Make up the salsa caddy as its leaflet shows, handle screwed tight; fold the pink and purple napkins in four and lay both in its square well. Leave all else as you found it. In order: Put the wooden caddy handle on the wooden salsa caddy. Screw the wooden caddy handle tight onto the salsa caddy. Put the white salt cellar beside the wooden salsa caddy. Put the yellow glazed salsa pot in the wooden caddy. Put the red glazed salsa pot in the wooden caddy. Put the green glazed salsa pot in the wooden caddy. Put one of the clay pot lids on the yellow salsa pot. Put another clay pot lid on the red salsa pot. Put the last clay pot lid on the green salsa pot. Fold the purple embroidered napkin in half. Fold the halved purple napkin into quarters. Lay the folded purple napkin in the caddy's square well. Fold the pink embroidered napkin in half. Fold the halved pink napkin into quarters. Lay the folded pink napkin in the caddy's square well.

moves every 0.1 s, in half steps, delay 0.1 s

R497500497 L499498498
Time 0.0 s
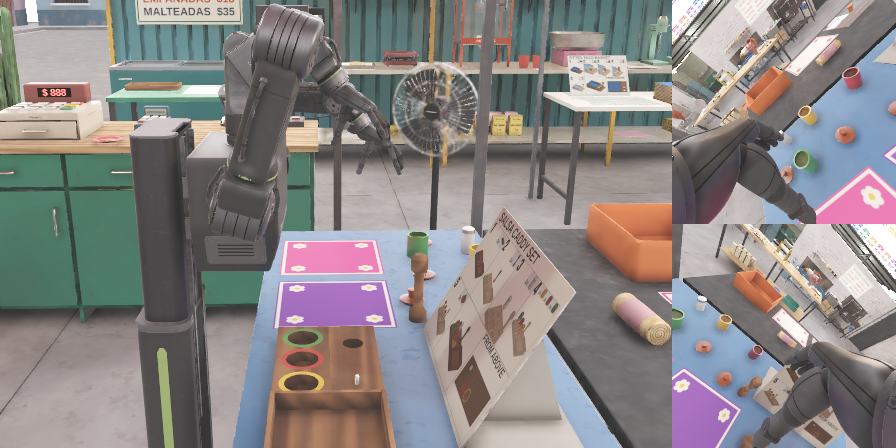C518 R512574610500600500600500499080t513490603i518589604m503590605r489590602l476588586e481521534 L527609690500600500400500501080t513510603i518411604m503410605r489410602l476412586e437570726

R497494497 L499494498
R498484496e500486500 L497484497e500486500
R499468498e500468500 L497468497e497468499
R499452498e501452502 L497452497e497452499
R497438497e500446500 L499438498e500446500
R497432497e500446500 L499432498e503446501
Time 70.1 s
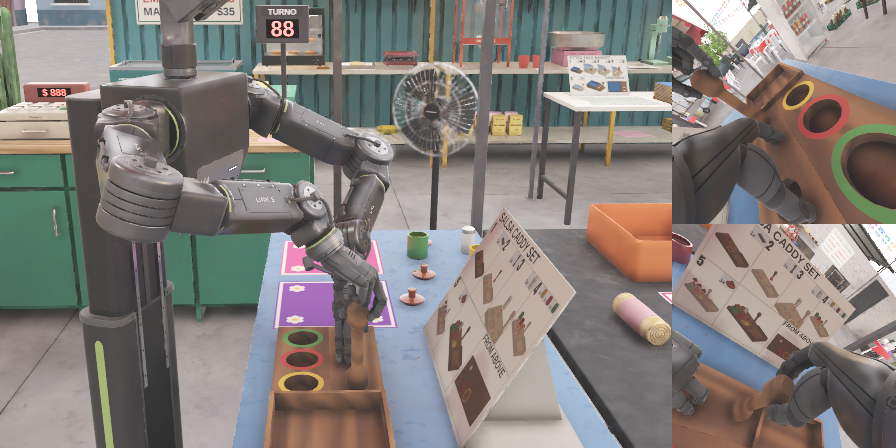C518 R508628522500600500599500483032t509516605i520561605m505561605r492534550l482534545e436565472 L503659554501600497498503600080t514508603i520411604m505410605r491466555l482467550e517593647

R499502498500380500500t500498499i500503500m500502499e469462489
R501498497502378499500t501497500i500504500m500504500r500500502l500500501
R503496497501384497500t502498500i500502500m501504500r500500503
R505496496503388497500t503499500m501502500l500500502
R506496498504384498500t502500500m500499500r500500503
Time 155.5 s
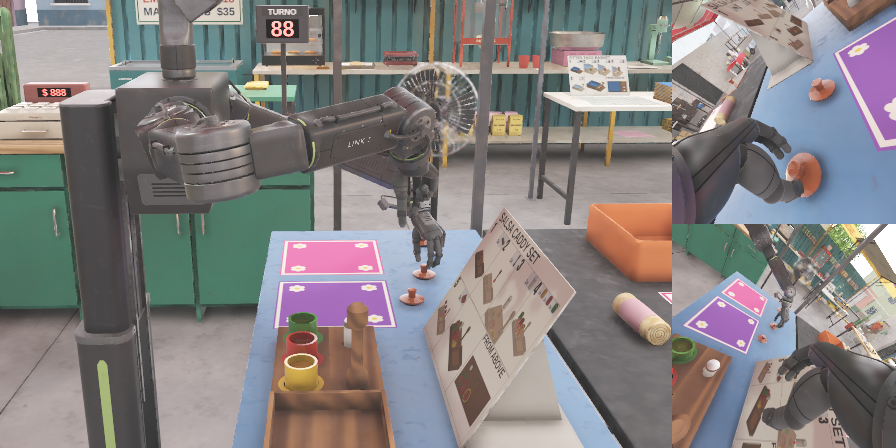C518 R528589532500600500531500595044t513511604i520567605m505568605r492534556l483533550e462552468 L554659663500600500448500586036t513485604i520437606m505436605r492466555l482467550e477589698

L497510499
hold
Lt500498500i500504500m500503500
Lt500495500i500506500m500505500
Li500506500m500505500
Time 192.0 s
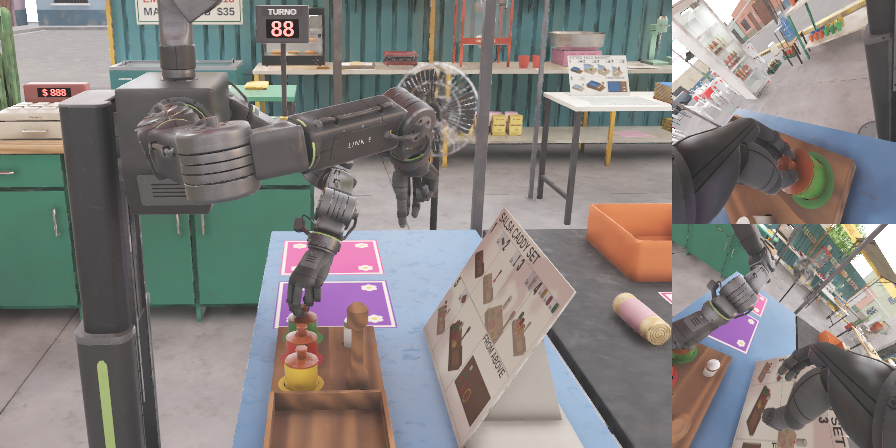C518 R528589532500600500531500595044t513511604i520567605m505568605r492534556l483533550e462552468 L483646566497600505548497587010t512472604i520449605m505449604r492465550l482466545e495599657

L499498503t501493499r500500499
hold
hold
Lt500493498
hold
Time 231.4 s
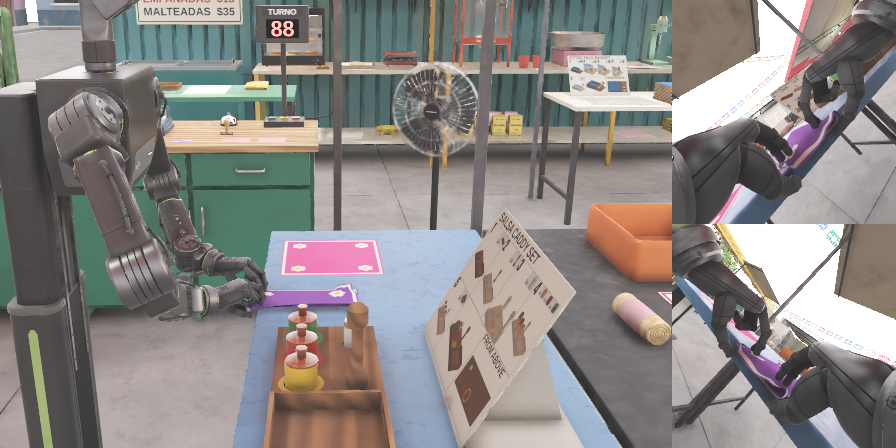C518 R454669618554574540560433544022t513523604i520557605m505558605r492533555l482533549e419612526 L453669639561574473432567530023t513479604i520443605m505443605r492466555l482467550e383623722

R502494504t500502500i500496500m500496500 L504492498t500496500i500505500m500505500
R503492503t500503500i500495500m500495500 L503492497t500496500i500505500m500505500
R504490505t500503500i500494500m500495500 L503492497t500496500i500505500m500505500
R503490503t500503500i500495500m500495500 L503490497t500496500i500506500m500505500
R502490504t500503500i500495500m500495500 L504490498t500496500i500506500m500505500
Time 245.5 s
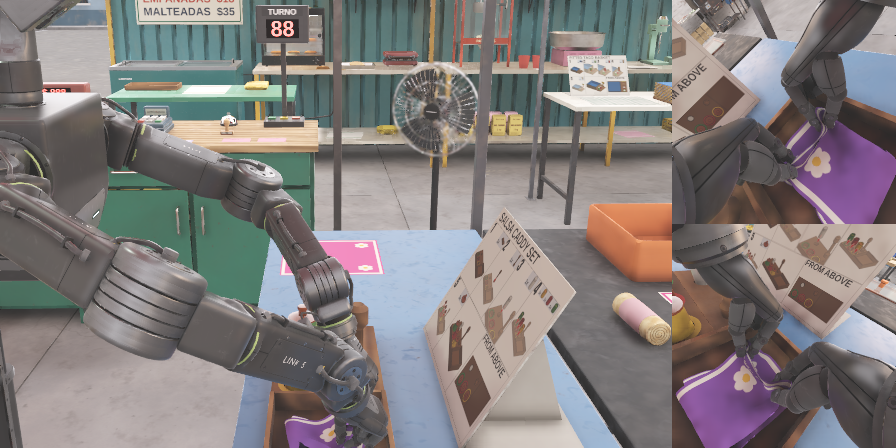C518 R503658477466590528588521542000t513533604i521542605m505541605r492535548l482535544e451573412 L502658496469595494407471524000t513467605i521458605m504459606r492465547l482465543e460589570

R490498502t499488500i500516500m500515500r500499505l500499503 L492498501500500500500t499512500i500487500m501485500r500501505l500501504
Ri499511500m500509500 L492498501i499490500
R492494501t500497500m500503500r500500502l500500501 L492494501t500504500r500500502l500500501
R494482501499500492500l500500501 L494480501500502491500i500499500m500499500l500500501
R494466501499498483500l500500501 L494466502499504483500r500500502l500500501e507480517
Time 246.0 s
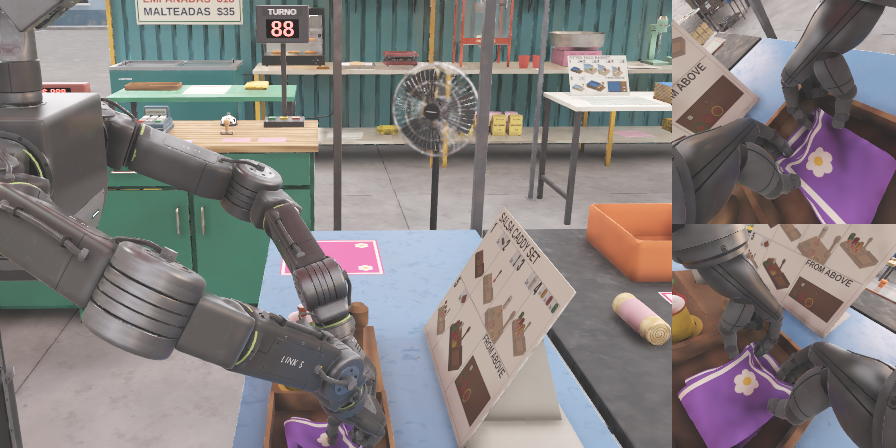C518 R502658477466590527589521542022t512522604i520557605m505557605r492534555l482534548e451573411 L501657496469595494407471523022t512478605i520443605m505443605r492466554l482467548e460589570

R494456502500496474500r500500501l500500501 L494456502500506474500l500500501
R494454502499496468500l501499502 L496456502500508470500l501501501
R498468505500496465500 L501468502502508464500
R502482504501496462500 L503484503502508464500
R504496505503494462500 L505496502501510462500
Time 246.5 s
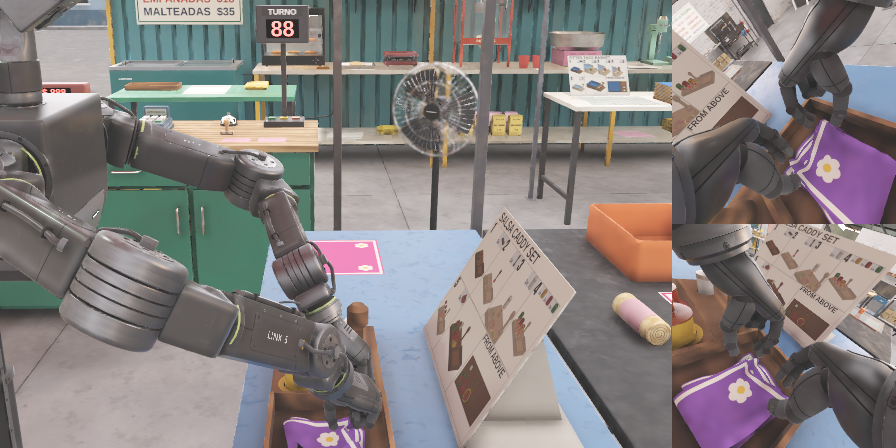C518 R502650477484595526590503543022t512522604i520557605m505557605r492533556l482533550e448569407 L502650496489599496404490528022t513478605i520444605m505443605r492466555l482467550e461585574

R506502504503494462500 L505502502501510462500
R507506501503494462500 L505506502501510462500
R507514501501496462500 L505514502500508465500
R504532500501498471500 L503532501500506474500e489528496
R502550499 L500550500500504485500e489532490
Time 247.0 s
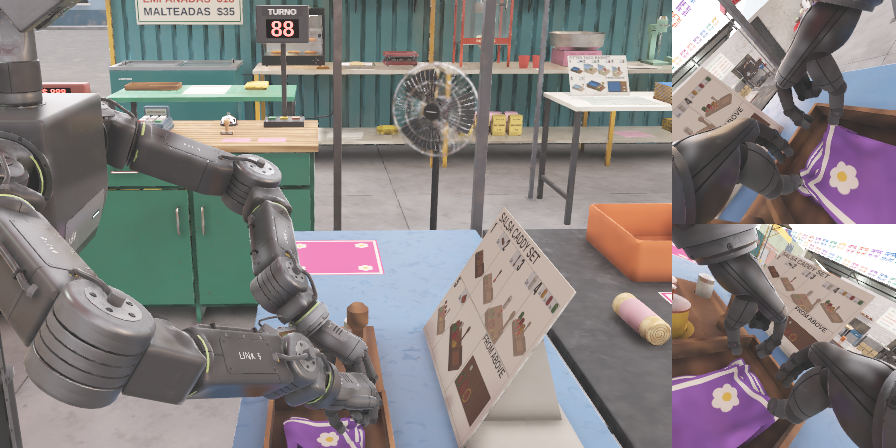C518 R505652478509596527586479547022t512522604i520557605m505557605r492533556l483533550e440580402 L504651496514599497407515534022t513478605i520444605m505443605r492466555l482468550e459588577

R500558500 L500556500e489530485
R498552501 L499554503e488528488
R497534503 L499534503
R496514502499500498500 L497514503
R496488502 L496488502
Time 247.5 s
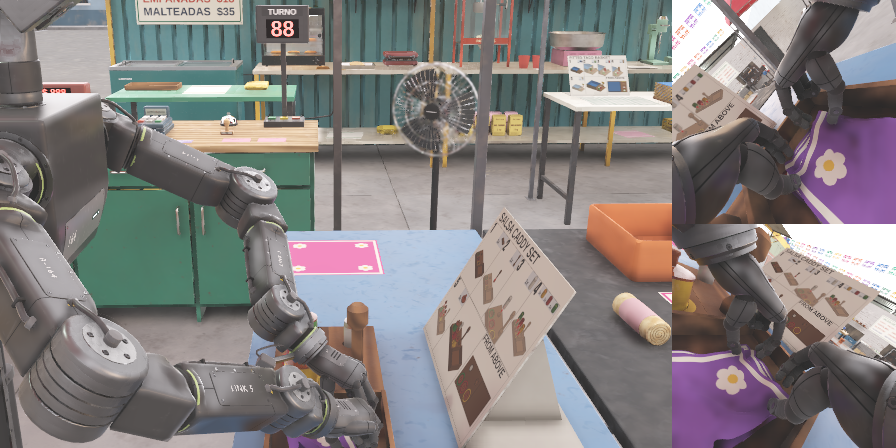C518 R505661477513595527585475547022t512522604i520557605m505557605r492533556l483533550e437590404 L505661496519598496408519535022t513478605i520444605m505443605r492466555l482468550e457594575

R496464502 L496464502
R496434502500500500500 L496434502
R492410501501500502500e512432477 L492410501499500503500e518452521
R480392504501500508500e510416474 L480392504495498509500e519440529
R467386504502502514500e505408472 L467386505493496514500e516436532
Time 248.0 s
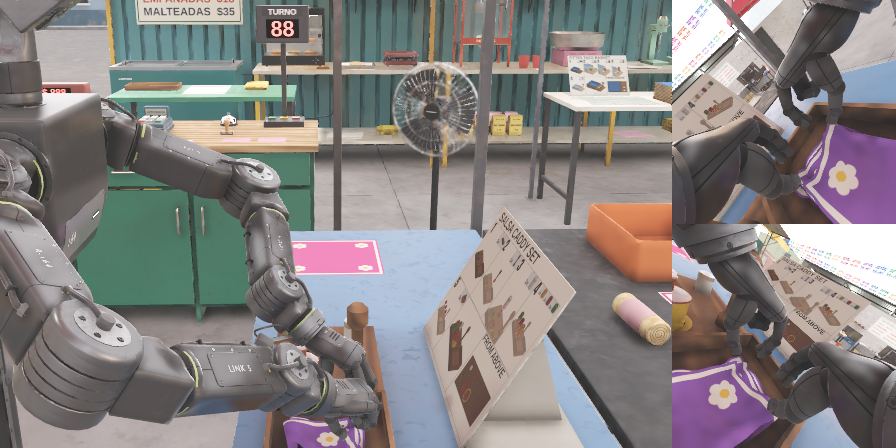C518 R505651477513595527585475547022t512522604i520557605m505557605r492533556l483533550e437585402 L504651496518598496408518535022t513478605i520444605m505443605r492466555l482468550e458590577

R452384506502502521500 L453384507491496519500e512438536
R444386507504502524500 L447384508490496522500e509438535
R440386507505502526500 L443386510489496524500
R442392508505500526500 L443392510489496524500e506434530
R450410506503500523500 L450410506492498521500e507432521
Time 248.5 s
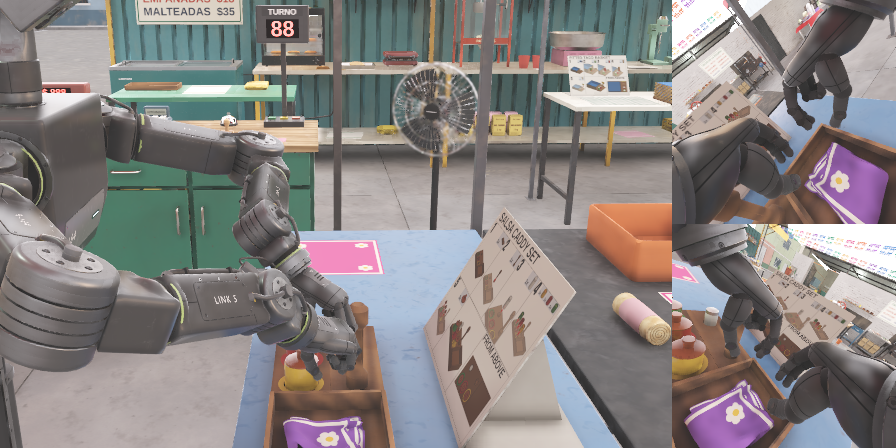C518 R495627478500595530589486544022t512522604i520557605m505557605r492533556l483533550e435567395 L494627497505599489405508531022t513478605i520444605m505443605r492466555l482468550e461578584

R461434506504500518500 L463432505495498518500e506442513
R476460504 L477460503e503462507
hold
L494494502499500503500
hold
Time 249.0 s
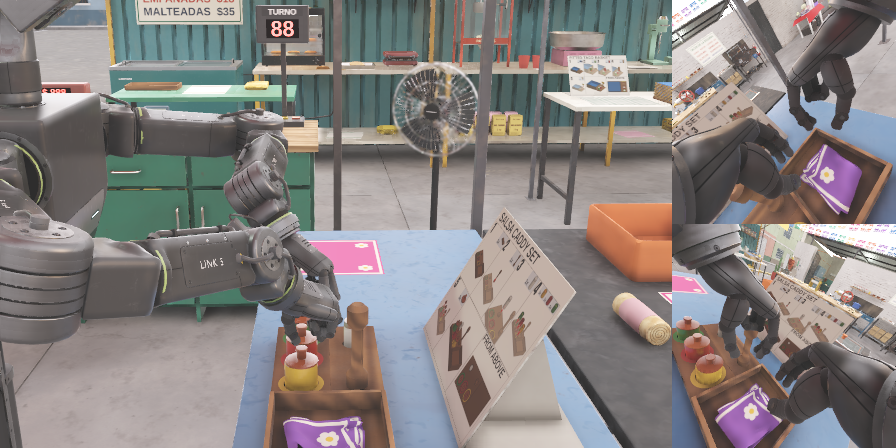C518 R489617479491594532590493544022t512522604i520557605m505557605r492533556l483533550e432560393 L488617498496599486405500530022t513478605i520444605m505443605r492466555l482468550e462568587

hold
B500501500
B500506500
B500512500
B500518500
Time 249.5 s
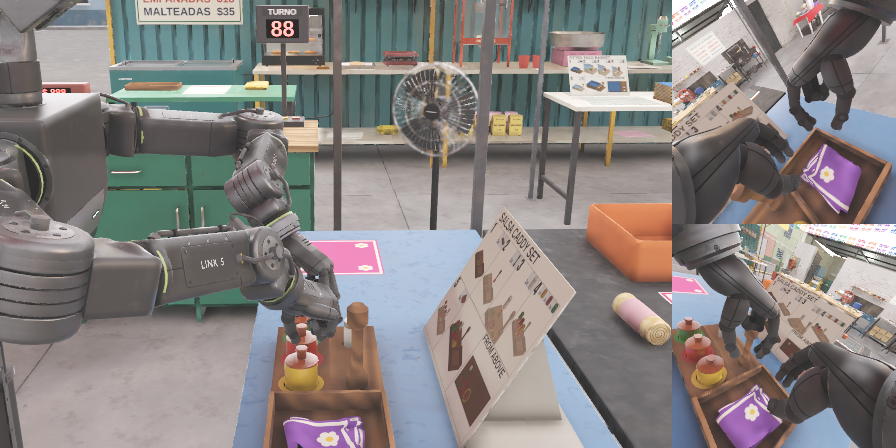C518 R489617480491594532590493544022t512522604i520557605m505557605r492533556l483533550e432560394 L488617498496599486405500530022t513478605i520444605m505443605r492466555l482468550e462568588

B500525500
B499531501
B499537501
B499542501
B500548500
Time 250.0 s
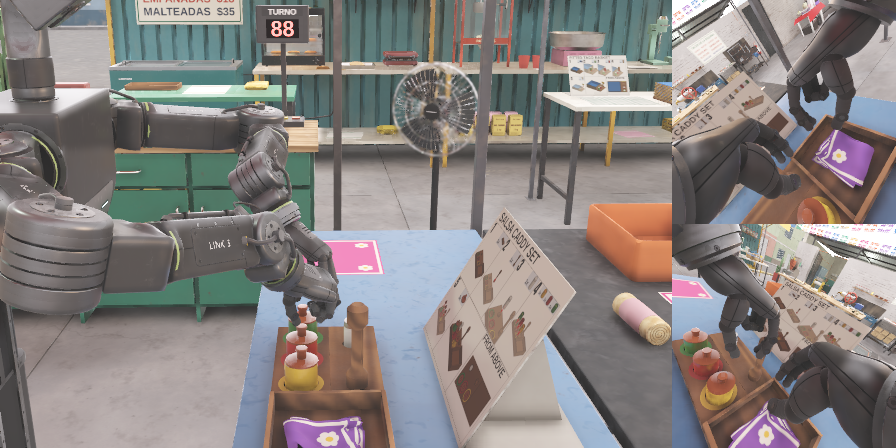C518 R488617496491594532589493544022t512522604i520557605m505557605r492533556l483533550e432560408 L488617515496599486405500530022t513478605i520444605m505443605r492466555l482468550e461568602

B500553500
B499557500
B499561501
B499565501
B499568501
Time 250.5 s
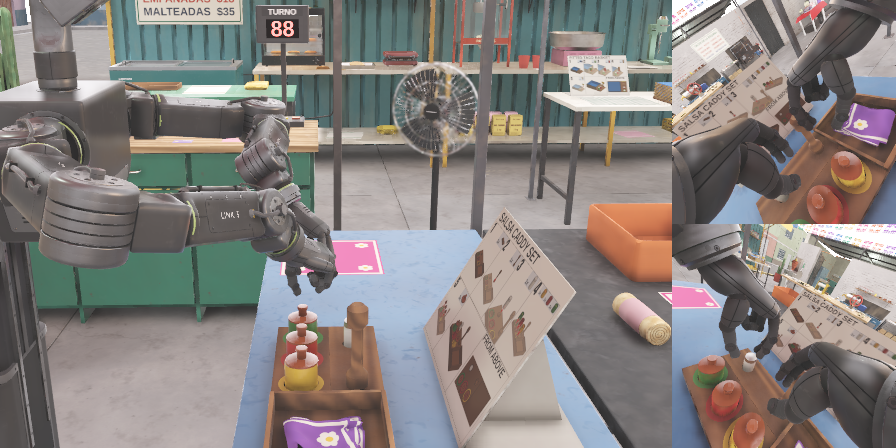C518 R487617526491594532589493544022t512522604i520557605m505557605r492533556l483533550e431560436 L487617544496599486404500530022t513478605i520444605m505443605r492466555l482468550e460568630

B499571501
B499573501
B499574501
B499575501
B499576500
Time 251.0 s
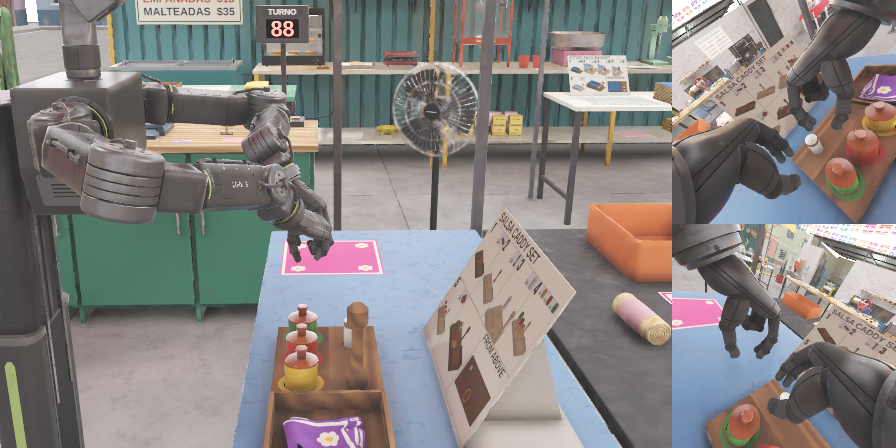C518 R486617564491594532589493545022t512522604i520557605m505557605r492533556l483533550e430560473 L485617583496599486404500529022t513478605i520444605m505443605r492466555l482468550e458568668

B499576500
B499575501
B499574501
B499572501
B499570501
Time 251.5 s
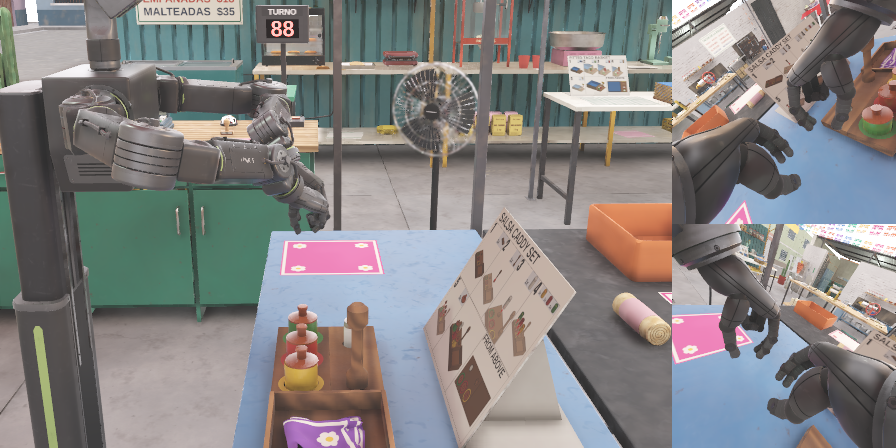C518 R484617603491594532589493545022t512522604i520557605m505557605r492533556l483533550e429560513 L484617622496599486404500529022t513478605i520444605m505443605r492466555l482468550e456568707

B499567501
B499564500
B499560500
B499556501
B499551501
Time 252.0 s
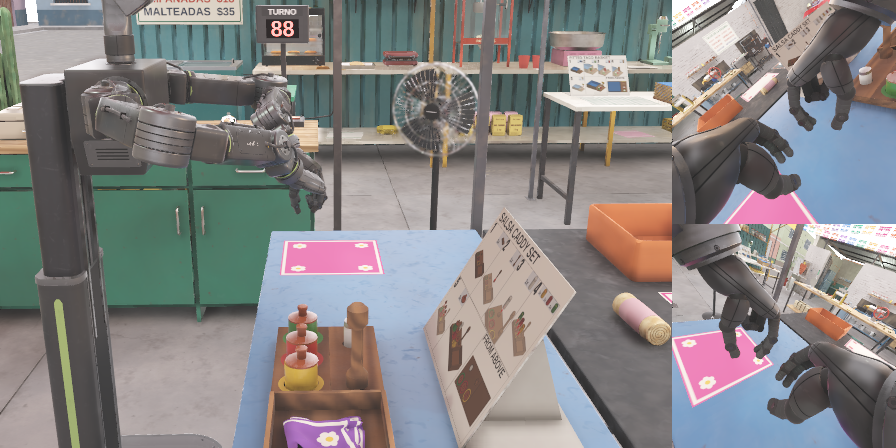C518 R483617638491594532589494545022t512522604i520557605m505557605r492533556l483533550e427560548 L482616656496599485404500529022t513478605i520444605m505443605r492466555l482468550e454568742

B499546501
B500541500
B500535500
B500529500
B499523501
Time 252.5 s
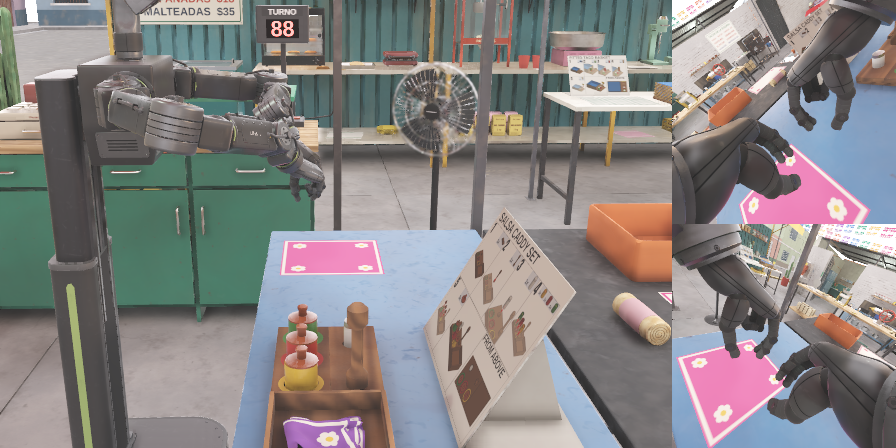C518 R482617660491594531589494545022t512522604i520557605m505557605r492533556l483533550e426560571 L481617679496599485404500529022t513478605i520444605m505443605r492466555l482468550e453568766

B499517500
B500510500
hold
hold
hold
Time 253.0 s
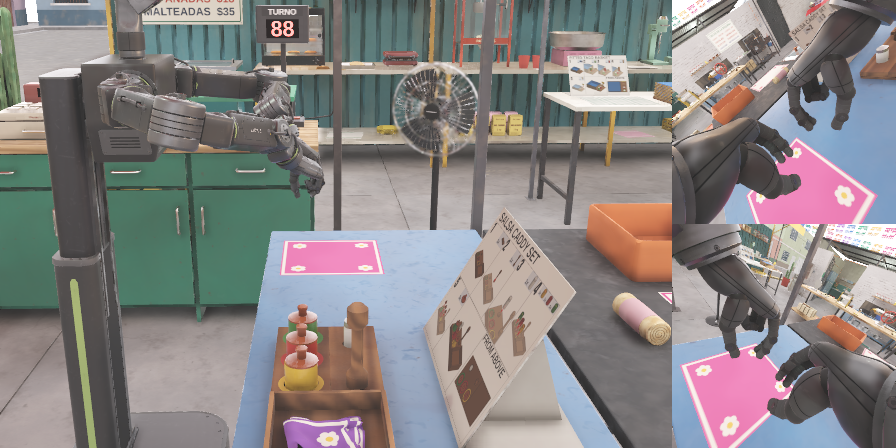C518 R481616666491594531589494545022t512522604i520557605m505557605r492533556l483533550e426560579 L481616685496599485404500529022t513478605i520444605m505443605r492466555l482468550e453568774

hold
hold
hold
hold
hold
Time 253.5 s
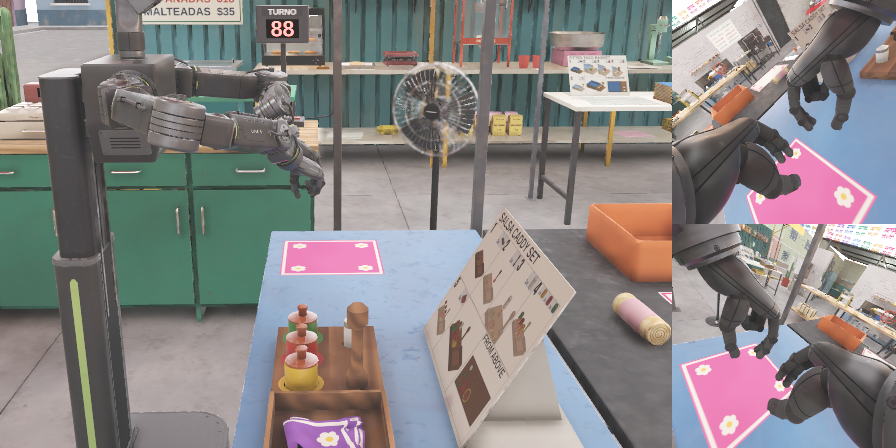C518 R481617666491594532589493545022t512522604i520557605m505557605r492533556l483533550e426560579 L481616685496599486404500529022t513478605i520444605m505443605r492466555l482468550e453568773

R496500502t500498500i500501500m500501500 L497500503i500499500
R491512504497502499500t500493500i500506500m500507500 L492506512t500506500i500494500m500494500
R483528507493504499500t500491500i500508500m500509500 L488516527502500499500t500509500i500491500m500491500
R473556514484508498500 L477536553506498499500
R462582519477512497500 L470552576509498500500
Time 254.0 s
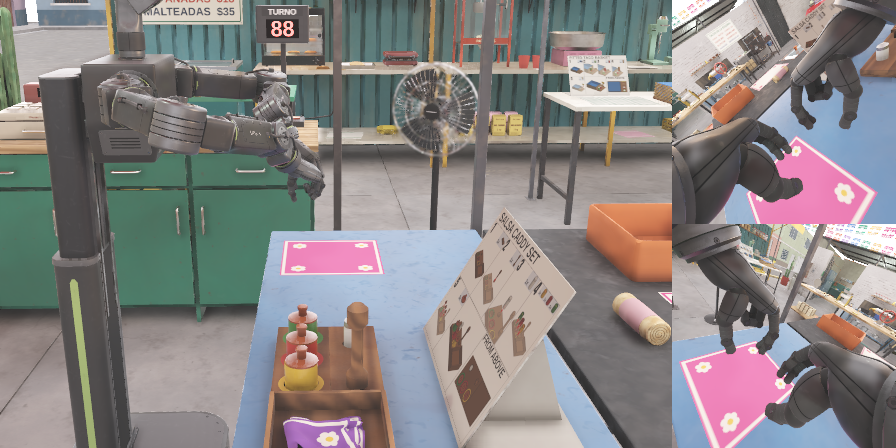C518 R480619666491595530589494544036t512515604i520564605m505564605r492533556l483533550e426561579 L480618687496599486404500529035t513484605i520437605m505436605r492466555l482468550e452568775

R453600523470514496500 L463564595511496500500
R448610525467516495500 L460570603511496500500e457520576
R446612526467516495500 L456572604511496500500
R449612524468516497500e549572562 L456572604512496502500
R459602520475512498500e541562559 L457574602512496502500
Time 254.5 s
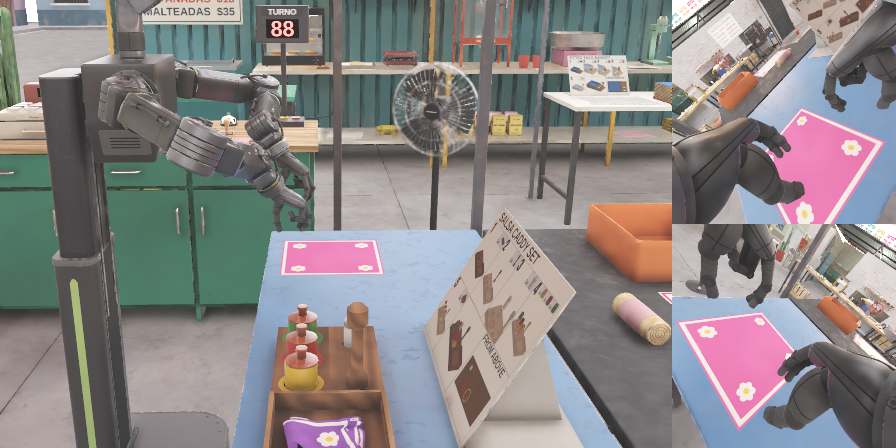C518 R471641670496599510593501536040t512513604i520565605m505566605r492533556l483533550e434572586 L473632706497600493403499526040t513487605i520435605m505434605r492466555l482468550e445573789

R469590514481508497500 L460576598512498502500
R480570509488504498500 L466576582509498500500
R488554503 L473574562507498501500
R494532501 L481572541506498499500
R497516499 L489570524
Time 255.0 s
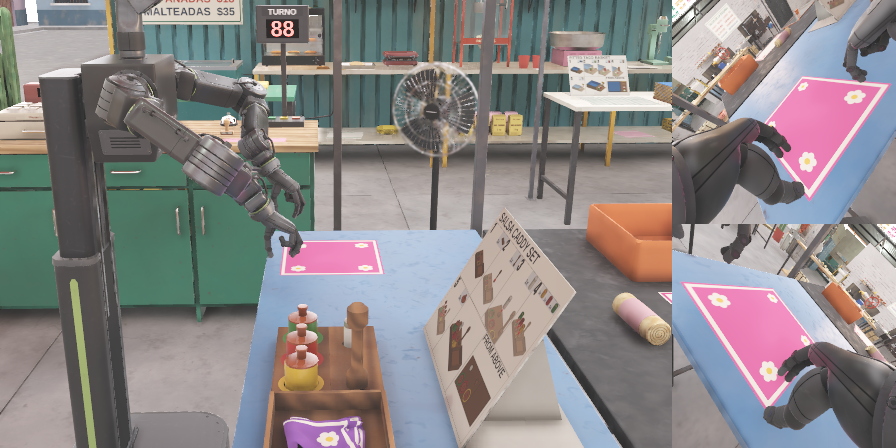C518 R466657672497600499595504531040t512513604i520565605m505566605r492533556l483533550e439583595 L466647724497600499403497524040t513487605i520435605m505434605r492466555l482468550e433578801

L494562511e495528493
L495550504
L496532502
hold
hold
